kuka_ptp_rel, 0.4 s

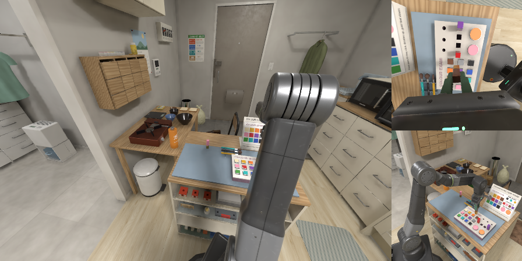R joints -15 30 76 0 74 71, 565 65 184, 0 0 -100, -83 -56 0, 17. Torso joints 335. Base. Camera -96 53 639, 69 50 -52, 58 -81 0

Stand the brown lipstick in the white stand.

PTP_REL {A1 8.45, A2 5.05, A3 -3.08, A4 0.17, A5 -1.95, A6 -0.85}
GRIP(0.0)
